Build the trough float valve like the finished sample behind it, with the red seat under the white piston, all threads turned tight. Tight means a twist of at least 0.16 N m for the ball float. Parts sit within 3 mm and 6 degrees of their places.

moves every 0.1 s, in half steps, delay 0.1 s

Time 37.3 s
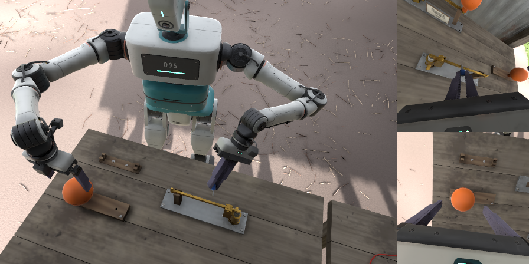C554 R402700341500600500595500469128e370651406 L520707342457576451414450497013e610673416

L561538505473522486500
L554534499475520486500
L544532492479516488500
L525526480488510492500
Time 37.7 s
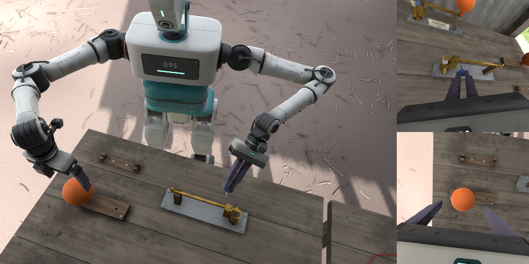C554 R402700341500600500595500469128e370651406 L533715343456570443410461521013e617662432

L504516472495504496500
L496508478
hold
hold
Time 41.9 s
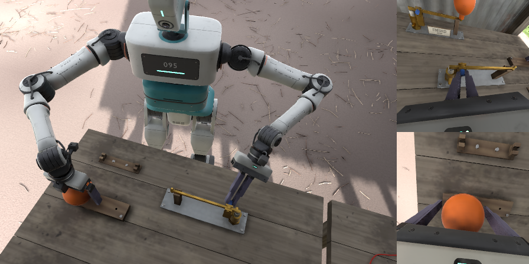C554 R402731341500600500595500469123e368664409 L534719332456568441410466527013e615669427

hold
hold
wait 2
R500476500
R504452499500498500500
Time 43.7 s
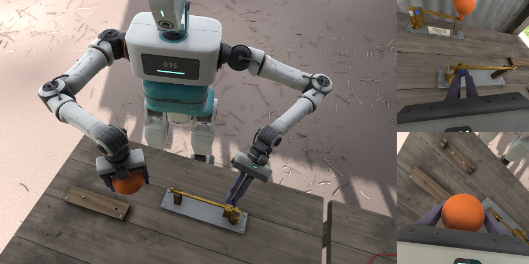C554 R452706342500600500596500530099e395653391 L534719332456568441410466527013e615669426

R606486500498466499500
R604488501498466499500
R591490501498470499500
R575496501499474498500
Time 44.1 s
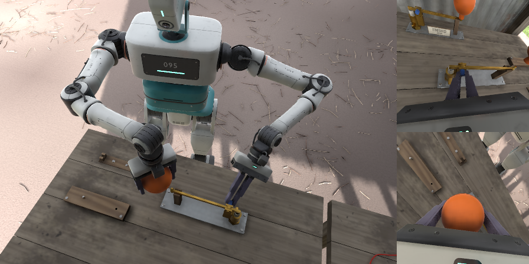C554 R475703343500600501585500553099e414650387 L534719332456568441410466527013e615669426

R548510499501482498500
R523520498500492500500
R509516498
hold
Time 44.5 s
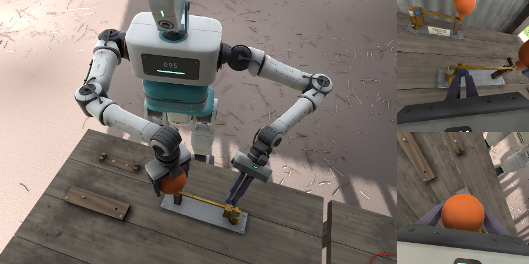C554 R484706343500600500579500562099e424650386 L534719332456568441410466527013e615669427

hold
hold
R498508499
R500514500
R500516500
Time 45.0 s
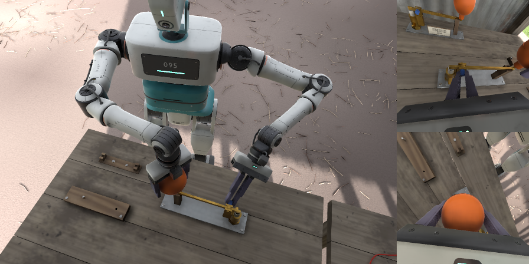C554 R484707343500600500579500562099e424651386 L534719332456568441410466527013e615669427

R500516500500506500500
R498510499500544500500
R500504500500586500500
R500502500500604500500
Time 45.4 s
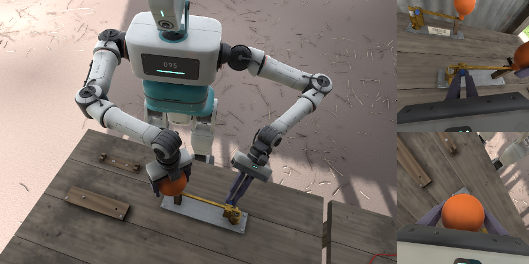C554 R484709343500600500591500542099e424652386 L534719332456568441410466527013e615669427

R500502500500606500500
R500502500500608500500
R500502500500608500500
R500502500500608500500
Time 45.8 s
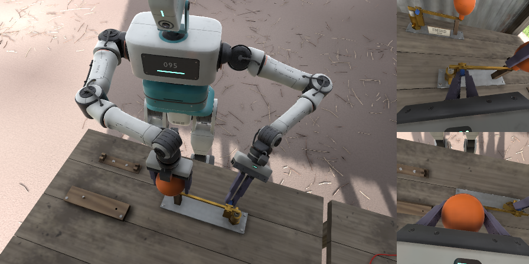C554 R484709343500600500593500464099e424652386 L534719332456568441410466527013e615669427

R498502499500608500500
R498502499500608500500
R498502499501608498500
R500502500501608498500
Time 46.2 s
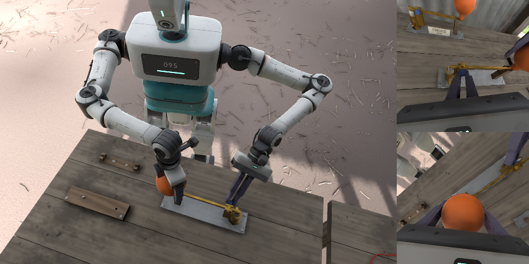C554 R484709343500600500538500407099e424652386 L534719332456568441410466527013e615669427

R500502500500608500500
R499502502500606500500
R499502502502606501500
R499502502502608499500
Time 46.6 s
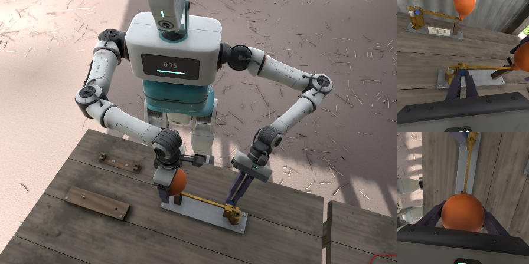C554 R484709342500600500459500409099e423652386 L534719332456568441410466528013e615669427

R499502502501608498500
R499502502500608500500
R499502502502608501500
R499502502501608498500
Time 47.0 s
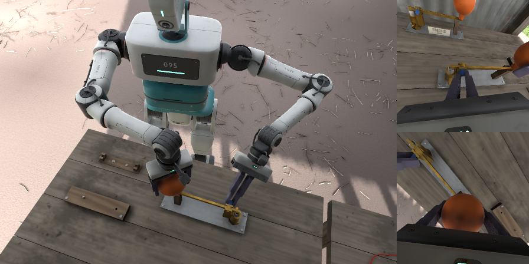C554 R484709343500600500406500467099e424652386 L534719332456568441410466528013e615669427

R500502500501606498500
R500502500501606498500
R500502500500608500500
R500502500500608500500
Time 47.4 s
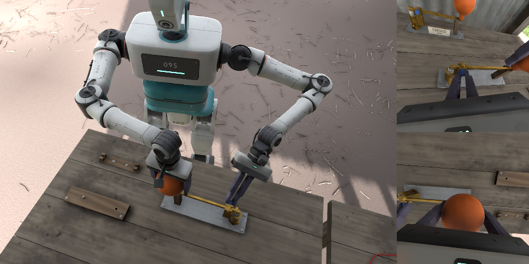C554 R484709343500600500411500545099e423652386 L534719332456568441410466527013e615669427

R500502500500608500500
R500502500502608501500
R500502500502608501500
R500502500502608501500
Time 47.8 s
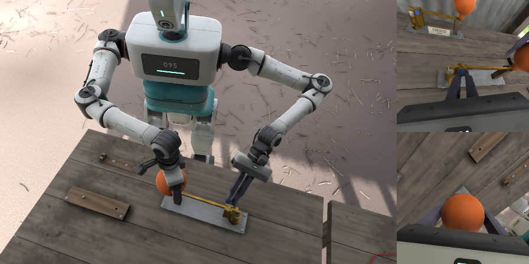C554 R484709342501600500472500596099e423652386 L534719332456568441410466527013e615669427

R500502500502600501500e502508501
R500502500502562501500
R500502500500522500500
hold
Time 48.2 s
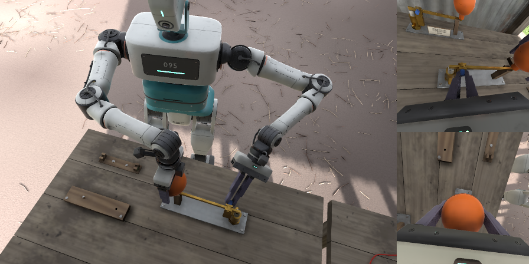C554 R484709342500600500529500596099e424653386 L534719332456568441410466527013e615669427

hold
R500502500500500500510
hold
hold
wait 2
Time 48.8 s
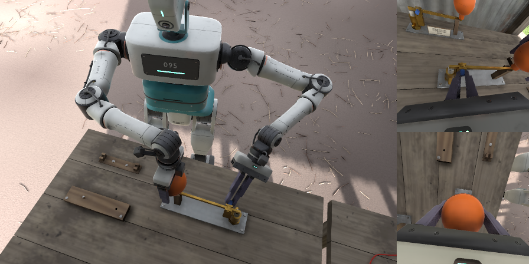C554 R484709343501600500530500595099e423653386 L534719332456568441410466527013e615669427

hold
R500500500500492500500
R500500500500454500500
R500500500500414500500
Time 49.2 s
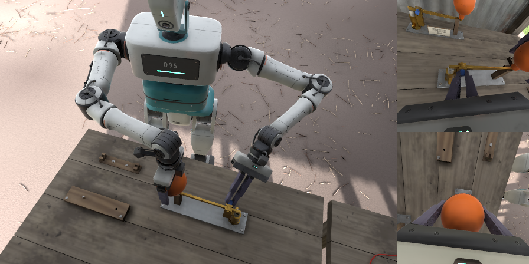C554 R484710343501600500527500596109e423653386 L534719332456568441410466527013e615669427

R500500500500396500500
R500500500500392500500
R500500500500392500500
R500500500500392500500
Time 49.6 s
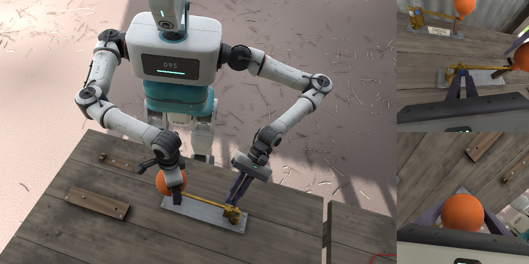C554 R484710343500600500457500591109e423653386 L534719332456568441410466527013e615669427

R500500500500392500500
R501500498498392499500
R501500498498392499500
R498500499500392500500
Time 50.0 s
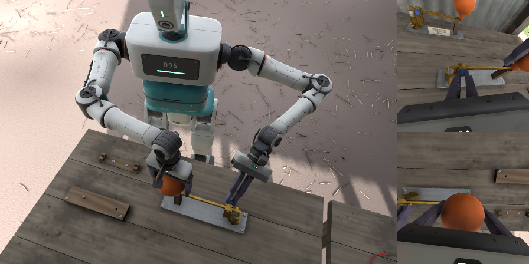C554 R484710343500600500405500531109e424653386 L534719332456568441410466527013e615669427

R500500500500392500500
R500500500500392500500
R500500500500392500500
R501500498500392500500
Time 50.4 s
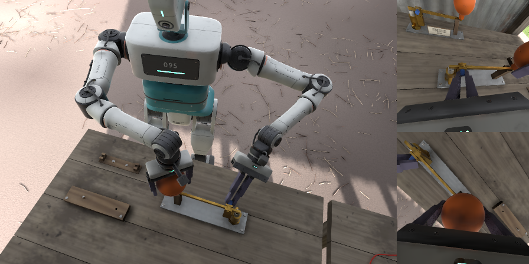C554 R484710343500600500412500452109e423652386 L534719332456568441410466527013e615669427

R501500498500392500500
R500500500500392500500
R500500500501392498500
R500500500501392498500
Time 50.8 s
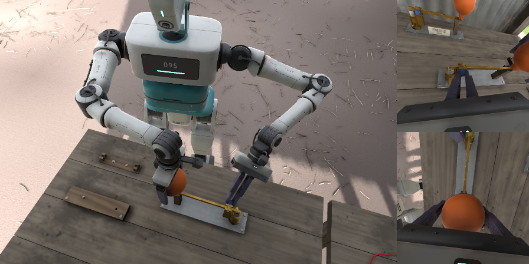C554 R484710343500600500475500403109e424652386 L534719332456568441410466527013e615669427

R500502500500392500500
R500502500500392500500
R500500500500392500500
R500500500500392500500
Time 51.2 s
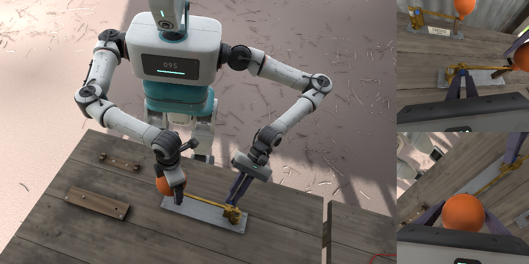C554 R484710343500600500553500415109e423652386 L534719332456568441410466527013e615669427

R500500500500392500500
R500500500500392500500
R500500500500392500500
R500500500500392500500
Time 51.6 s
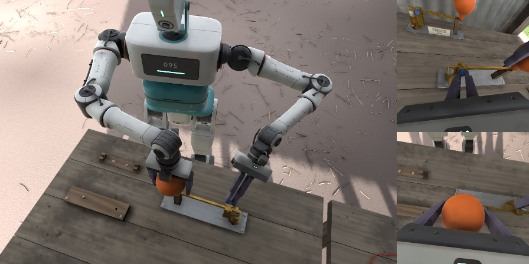C554 R484710343500600500598500480109e423652386 L534719332456568441410466527013e615669427

R500500500500392500500
R500500500500398500486
R498500499500430500500
R498500499500470500500
